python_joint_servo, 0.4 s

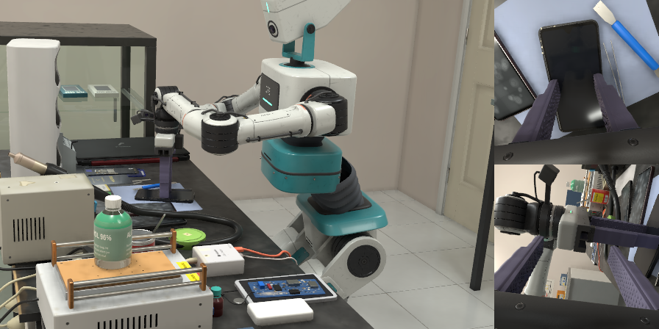R joints 27 58 -37 116 144 -41 11, 408 -56 159, 13 99 0, 0 0 -100, 90. L joints 84 21 -83 98 85 -96 63, 434 46 24, 0 0 -100, -23 -97 0, 48. Torso joints 207. Base. Camera 663 1940 646, -23 -94 -27, -97 22 5
right.servo_j([0.465, 1.014, -0.646, 2.032, 2.508, -0.723, 0.188])
right.gripper.move(0.090)
left.servo_j([1.467, 0.360, -1.444, 1.704, 1.491, -1.673, 1.099])
left.gripper.move(0.048)
torso.move(0.207)
base.move(0.000, 0.000, 0.000)

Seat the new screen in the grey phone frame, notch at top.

right.servo_j([0.466, 1.014, -0.646, 2.032, 2.507, -0.723, 0.190])
left.servo_j([1.465, 0.358, -1.449, 1.715, 1.483, -1.675, 1.114])
